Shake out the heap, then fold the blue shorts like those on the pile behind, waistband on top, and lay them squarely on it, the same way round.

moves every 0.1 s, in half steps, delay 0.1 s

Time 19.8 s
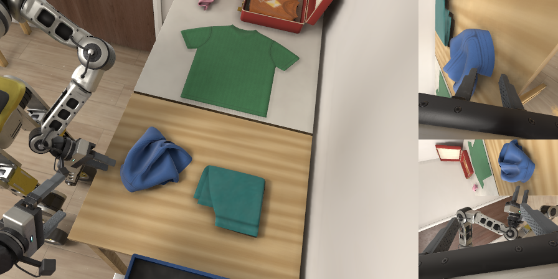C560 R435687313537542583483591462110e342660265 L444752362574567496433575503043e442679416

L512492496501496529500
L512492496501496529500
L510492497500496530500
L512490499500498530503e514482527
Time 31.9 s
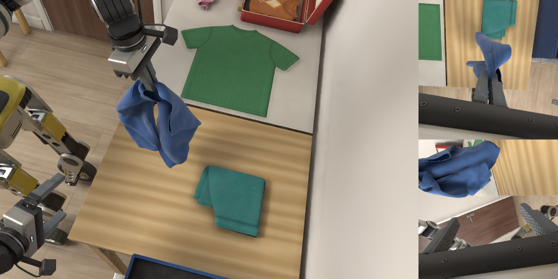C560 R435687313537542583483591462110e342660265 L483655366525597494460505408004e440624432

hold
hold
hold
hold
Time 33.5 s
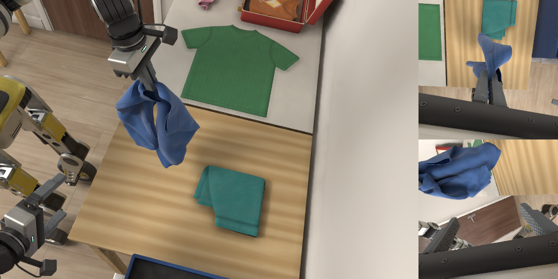C560 R435687313537542583478591464110e343660265 L483655366525597494460505409004e440624432

R509498506510510517500
R512496506512512521500
R513496508515516524500
R514496509517518527500
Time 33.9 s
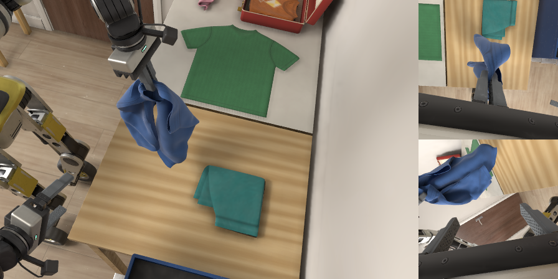C560 R437686315539540583463589474110e344661265 L483655366525597494460505409004e440624432

R514496509520518530500
R517496510522518534500
R519494509524520537500
R520494510525522538500
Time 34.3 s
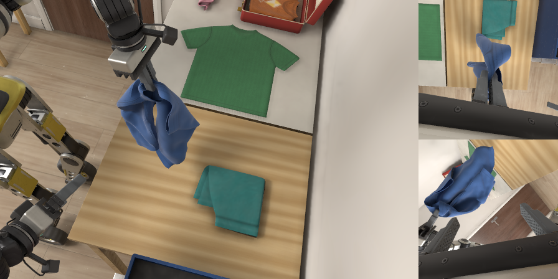C560 R441685317541537583440580494110e347661265 L483655366525597494460505409004e440624432

R519494513527524540500
R519494513529524543500
R522494514531524547500
R525494514535526549500
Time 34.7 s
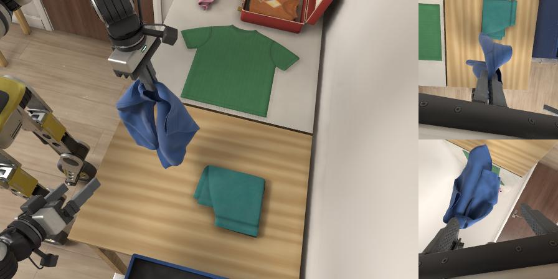C560 R445684319545533583419555521110e350661265 L483655366525597494460505409004e440624432

R523494515536526550500
R522494516538526552500
R523494515539526553500
R525494514540526555500
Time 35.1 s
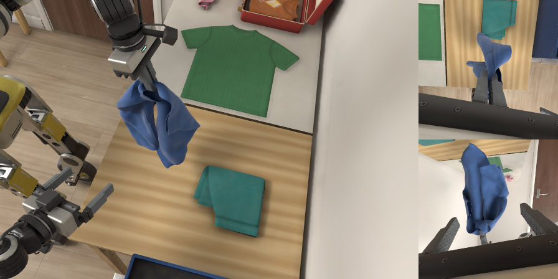C560 R451682323549528582413512548110e353661265 L483655366525597494460505409004e440624432

R525494514543524555500
R525494514544524557500e518508501 Le500498500
R525496514545524559500e518510501
R523496515548524559500e517508503
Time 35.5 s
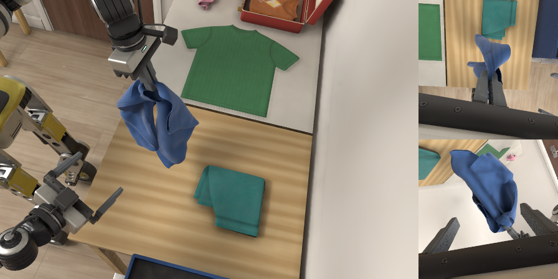C560 R456681326553524582429459558110e358662265 L483655366525597494460505409004e440624432

R523494515548524559500e517506503
R525496517548522559500e516502501
R523498515548522556500e517504503
R523498515548520556500e514508502
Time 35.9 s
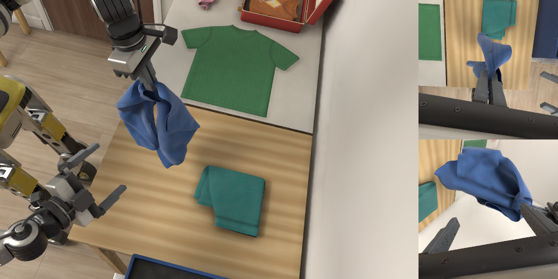C560 R462680329557519580467416544110e361663266 L483655366525597494460505408004e440624432

R522498514549518558500e514508502
R521498512548518556500e518508504
R521498512549518554500
R519500513549518554500
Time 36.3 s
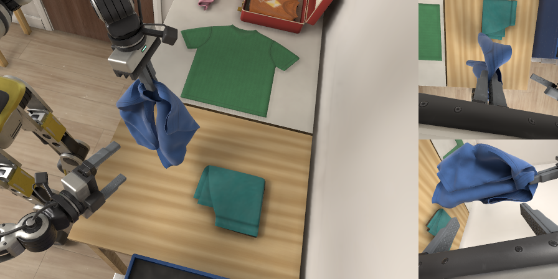C560 R466680332561515578511401511110e365664267 L483655366525597494460505409004e440623432

R519500513548516552500e515506504
R517500513545514549500e515508504
R515502511544514547500e512506503
R515500511543512545500e512506503
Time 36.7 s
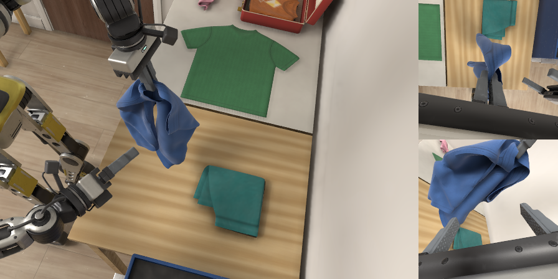C560 R470680335565512575546415474110e368665268 L483655366525597494460505408004e440624432

R515500511542512541500e510508503
R516502508540512538500e510508503
R513502508537510537500e510504503
R510502507535508534500e510504503
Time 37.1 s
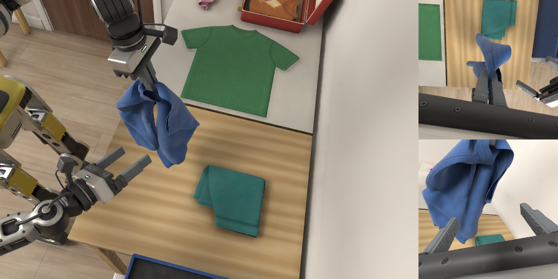C560 R474680337568510572565446447110e371667268 L483655366525597494460505408004e440624432

R510502507532508531500e510502503
R510504507528508529500e507506503
R509502506525506524500e507506503
R506502505522506521500e507502503
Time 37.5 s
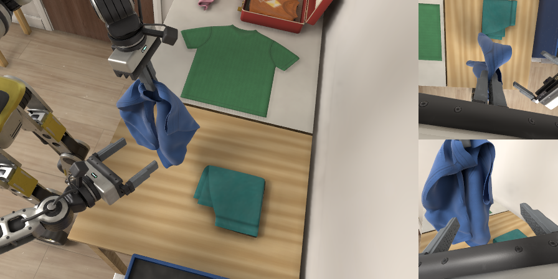C560 R476681339570509571570476433110e373668269 L483655366525597494460505409004e440624432

R505500504519506519500e504504502
R504500505516504515500
R502500503514502512500
R504502502509502509500
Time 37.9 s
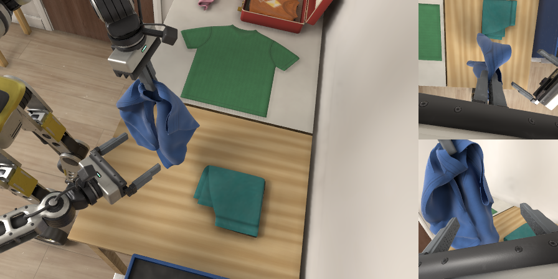C560 R477681340571509569570495429110e374668269 L483655366525597494460505409004e440623432

R503502500506502505500
hold
hold
hold
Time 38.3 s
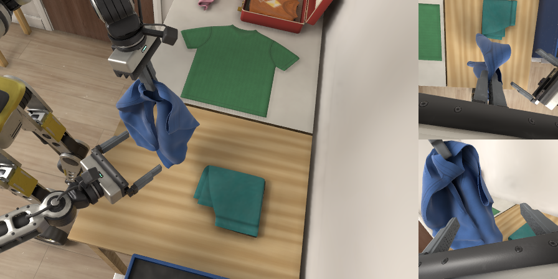C560 R478681340572508569569500428110e374669270 L483655366525597494460505409004e440623432

R508500511500502500482
R516502523500506500463
R518502529500506500500
R518502529500506500475
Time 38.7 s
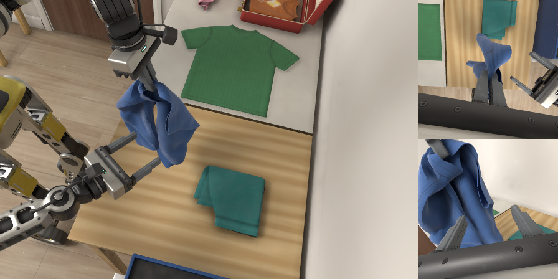C560 R480682344574508567567500426073e378669271 L483655366525597494460505408004e440623432

R518502529500508500500
R518502529498508501481
R517502527498506501500
R519500526500506500500
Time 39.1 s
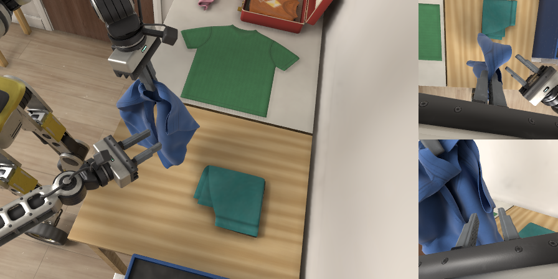C560 R484682350577509563563500422036e384670274 L483655366525597494460505409004e440623432

R525502524
R530500525
R530500525
R530500525
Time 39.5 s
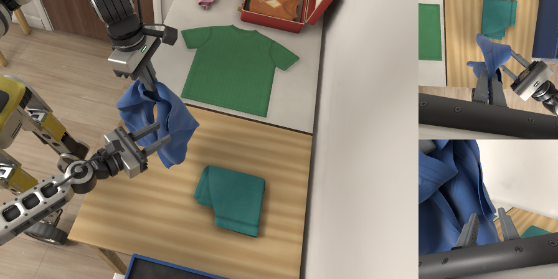C560 R491682355578509562562500421036e390670278 L483655366525597494460505409004e440623432

R529500523
R528500522
R518502514
hold
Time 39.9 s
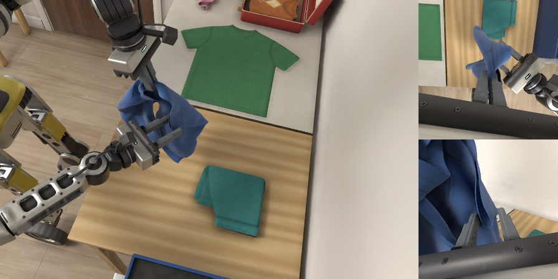C560 R496682360578509562562500421036e396671282 L483655366525597494460505408004e440623432

hold
hold
hold
hold
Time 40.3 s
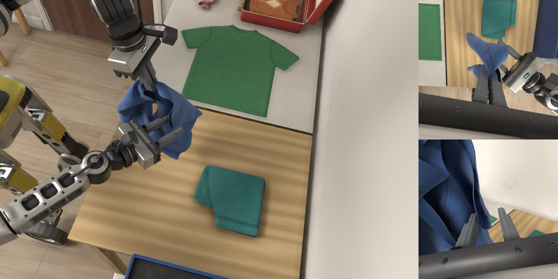C560 R496682360578509562562500421036e396671282 L483655366525597494460505409004e440623432

hold
hold
hold
hold
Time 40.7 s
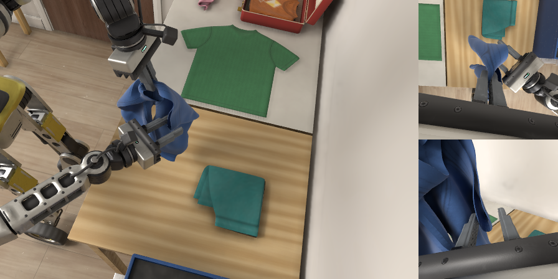C560 R496682360578509562562500421036e396671282 L483655366525597494460505409004e440623432

hold
hold
hold
hold
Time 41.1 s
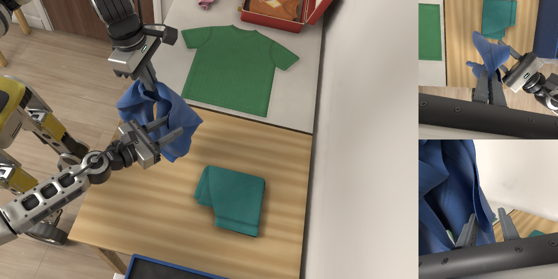C560 R496682360578509562562500421036e396671282 L483655366525597494460505409004e440623432

hold
hold
hold
hold
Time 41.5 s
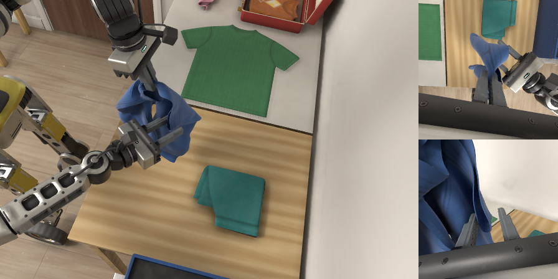C560 R496682360578509562562500421036e396671282 L483655366525597494460505409004e440623432

hold
hold
hold
hold
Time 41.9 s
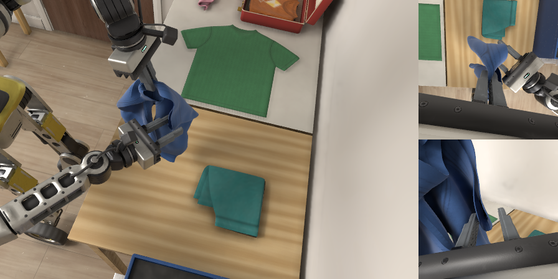C560 R496682360578509562562500421036e396671282 L483655366525597494460505409004e440623432

hold
hold
hold
hold
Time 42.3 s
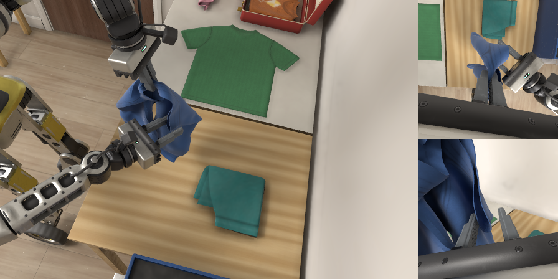C560 R496682360578509562562500421036e396671282 L483655366525597494460505409004e440623432

hold
hold
hold
hold
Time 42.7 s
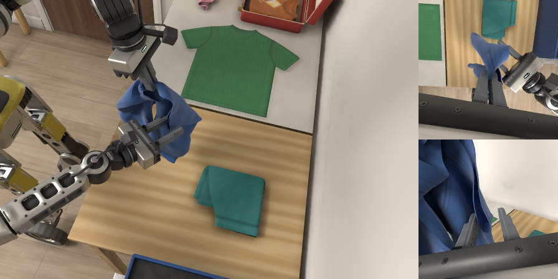C560 R496682360578509562562500421036e396671282 L483655366525597494460505409004e440623432

hold
hold
hold
hold
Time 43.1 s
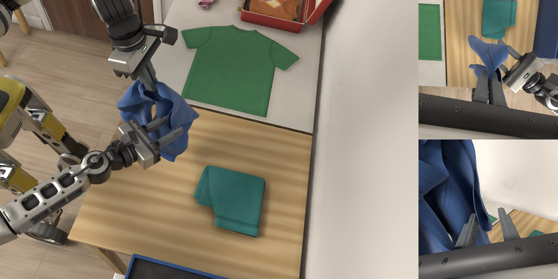C560 R496682360578509562562500421036e396671282 L483655366525597494460505409004e440623432

hold
hold
hold
hold
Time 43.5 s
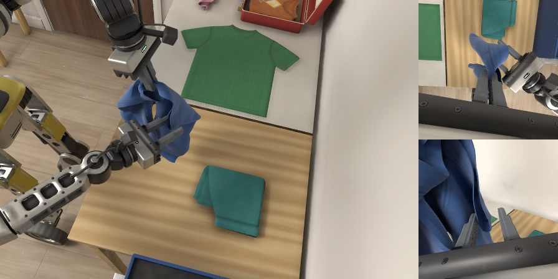C560 R496682360578509562562500421036e396671282 L483655366525597494460505409004e440623432

hold
hold
hold
R503500500500500500492
R505500504500500500484
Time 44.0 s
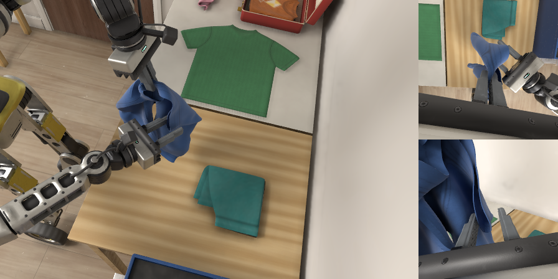C560 R496682360578509562562500421031e396671282 L483655366525597494460505409004e440623432

R506500505
R506500505
hold
hold
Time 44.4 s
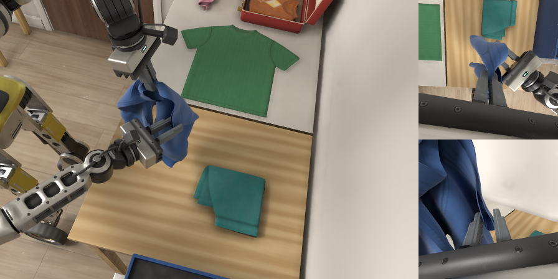C560 R497682361578509562562500421020e398671283 L483655366525597494460505409004e440623432

R500500500500500500490
R500500500500500500490
R500500500500500500495
R500500500500500500495
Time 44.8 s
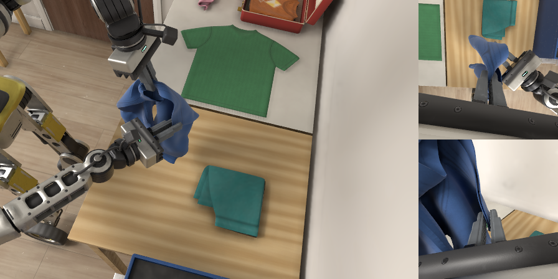C560 R498683361578509562562500421009e398671283 L483655366525597494460505409004e440623432

hold
hold
hold
R500500500500500500490
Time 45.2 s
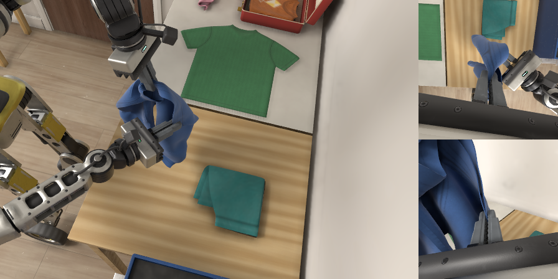C560 R498683361578509562562500421003e398671283 L483655366525597494460505409004e440623432

hold
hold
hold
hold
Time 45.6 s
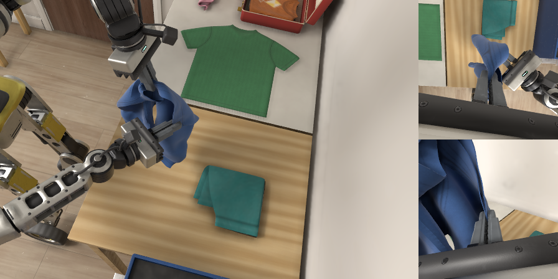C560 R498683361578509562562500421003e398671283 L483655366525597494460505409004e440623432

hold
hold
R490496493493512500500 L499502506503512500500
R479494485488526501500 L498504514504524499500
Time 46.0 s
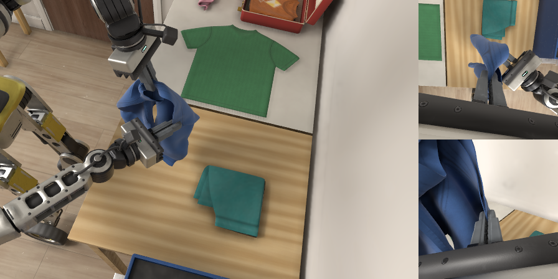C560 R497683361579510561561500421003e397669282 L483655366525597494459505409004e440624433

R477490482487530502500 L497504517506526498500
R477492482487530502500e494458492 L497504517508526497500
R478492479485530503500 L498506514509528499500
R478492479485530503500 L498506514507528500500
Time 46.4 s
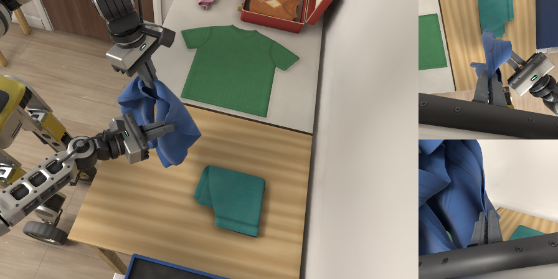C560 R492681357590516541542492410003e396661281 L482656370525596494442510419004e442624438

R476492480485530503500 L497506517507528500500
R476490480485526503500 L498504514508528497500
R478492484481516509500 L497506510506524498500
R482494486477504512500 L495508506506520498500
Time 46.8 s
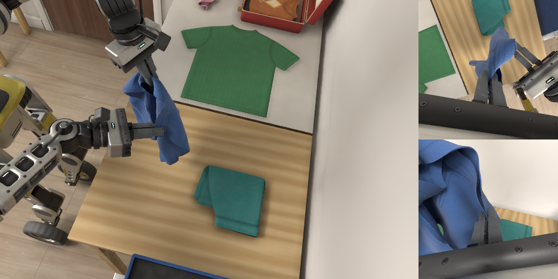C560 R487679352595522520524482405003e396655281 L482658373525597494426515434004e443625441

R483494487476498515500e488444501 L496508505506520498500
R483492487475496516500 L496506505504520499500
R483492487475496516500 L496506505504520499500e500500507
R483492487475496516500 L496506505506520498500
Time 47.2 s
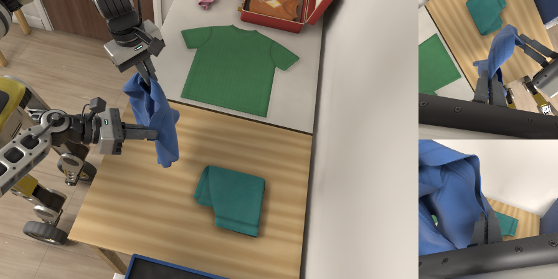C560 R483677349592536516528467410003e393643281 L481659374525597493418518446004e443626443

R483494487475496516500 L495508504506518498500
R484496485475496516500 L495510504504518499500
R484494485475498516500 L495508504504520499500
R483492487475498516500 L496508505504520499500
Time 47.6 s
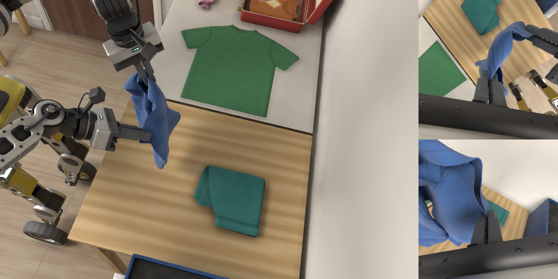C560 R480676346587549510535455418003e391634283 L480661375525597494411520459004e444627445

R482492486475496516500 L496508505506520498500
R482492486475496516500 L496508505506518498500
R484494485475496516500 L495506504504518499500
R484494485476496515500 L495506504504520499500
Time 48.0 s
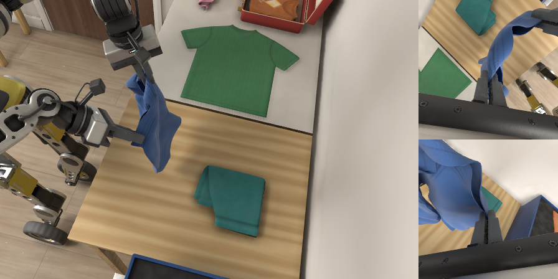C560 R476675343580560502543445429003e389627286 L479663376525597494406523473004e444628446

R486492488481492519500e492472513 L496506505504518499500
R488494494486488522500 L495506504504516499500
R489494495488486524500 L494506502504516499500
R489494495488484524500 L496508501506516498500
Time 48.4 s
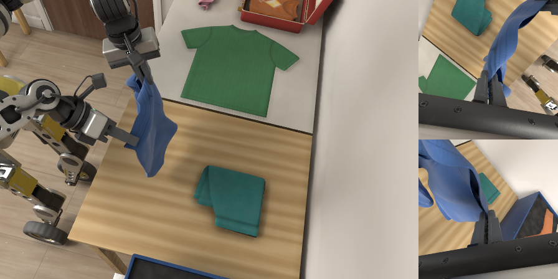C560 R473673341570571499556444440003e388622288 L478665377525597493404524487004e445629448

R489494495489484523500 L497506502506516498500
R489494495489486523500 L495506504504516499500
R489494495488486524500 L495506504504516499500
R489494495489484525500 L496506505504516499500
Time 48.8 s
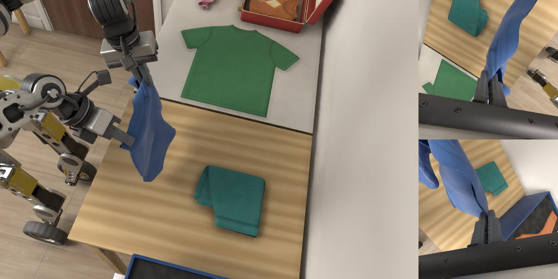C560 R470672340557582499572450451003e389621290 L477666377525597494403525499004e445630448

R488494494490484524500 L495506504504516499500e497498507
R488494494489484523500 L497506502504516499500
R486492495488484524500 L497504502504516499500
R488492494488486524500 L495506504504516499500
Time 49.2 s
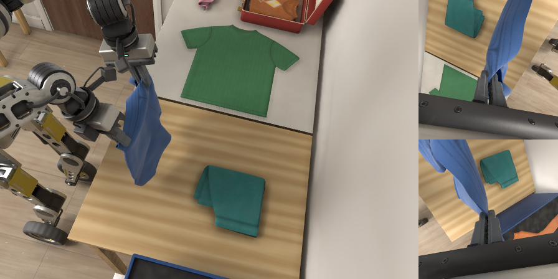C560 R468671339541591498585461465003e392620292 L477668378525597494404525512004e445630449

R487492492488486524500e514490522 L495506504504516499500
R489492491489486523500e512490521 L495506504504514499500
R494494495493492515500 L498502504503510498500
hold
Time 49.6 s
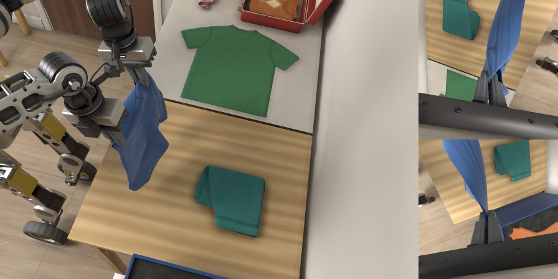C560 R465669337526596494594474476003e395619296 L475669378525597493406526523004e445631451

hold
L501500502
hold
hold
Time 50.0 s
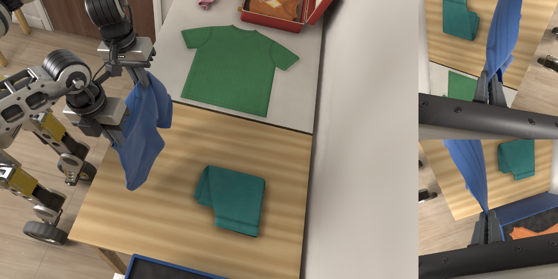C560 R465669338525597494594475477003e395619297 L475669378525597493407526524004e445631451

hold
hold
hold
hold
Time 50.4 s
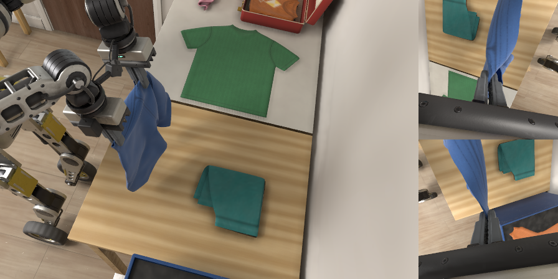C560 R465669338525597494594475477003e395619297 L475669378525597493407526524004e445631451

hold
hold
hold
hold
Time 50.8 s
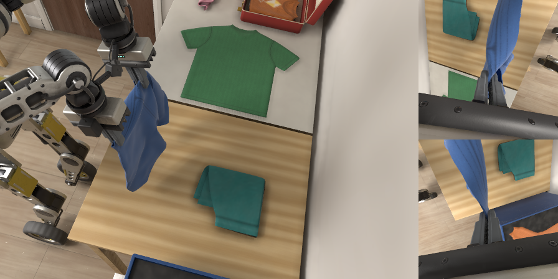C560 R465669338525597494594475477003e395619297 L475669378525597493407526524004e445631451

hold
hold
hold
hold
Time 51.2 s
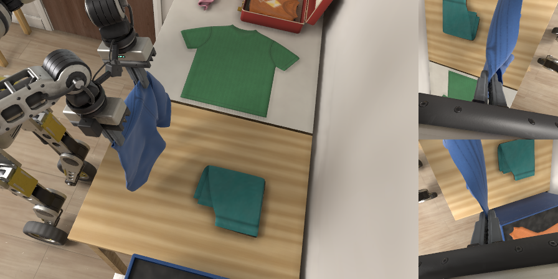C560 R465669338525597494594475477003e395619297 L475669378525597493407526524004e445631451

hold
hold
hold
hold
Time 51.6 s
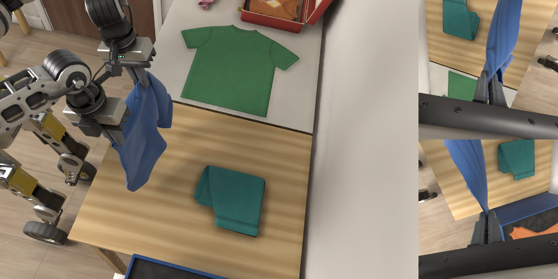C560 R465669338525597494594475477003e395619297 L475669378525597493407526524004e445631451

hold
hold
hold
hold
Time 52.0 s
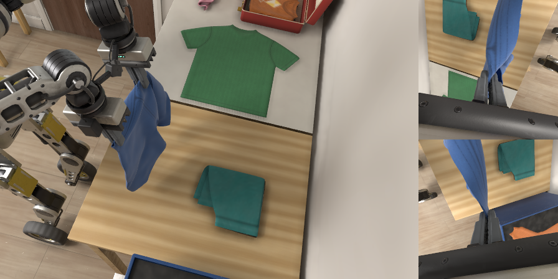C560 R465669338525597494594475477003e395619297 L475669378525597493407526524004e445631451

hold
hold
hold
L500498503500498500516
R499498498 L501498502500498500536
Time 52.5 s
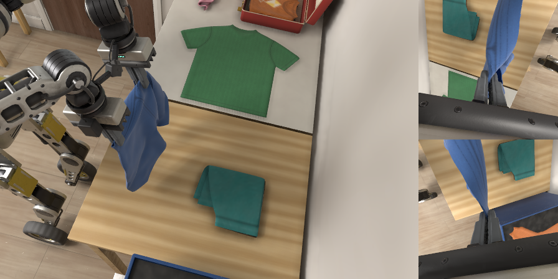C560 R465669338525597494594475477003e395619297 L475669378525597493406526524004e445631451

R500496500 L501496502
R502492503499498498500 L500496503500498500504
R506480505494490495500 L499494513494494495500
R510466507489480491500 L500492527487488489504
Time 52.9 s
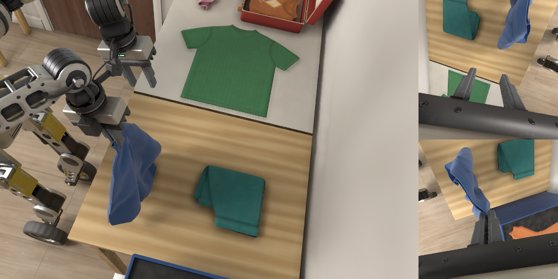C560 R466668338525596493594474478003e395618297 L475668379526596493406527522044e445631453

R513460508487474489500 L500490534483484487500
R513460508487474489500 L502490533483484487504
R515460507487474489500 L502490530483484487500
R515458507486474488500 L501490532483484487504
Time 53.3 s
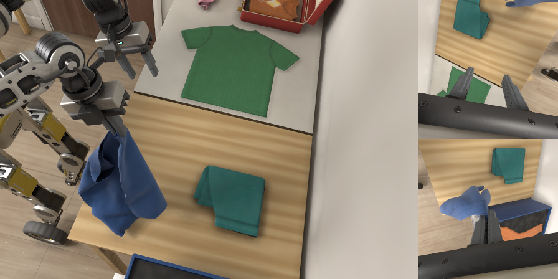C560 R468659339534593489594466499003e394616299 L476666386536592485408538508052e443631465

R513458508486474488500e493484510 L500490534483484487500
R513460508486474488500e493484510 L499490533483484487504e482500550
R513460508487474489500e494486509 L501488532483484487500
R514462509486476491500 L502492530482486489500
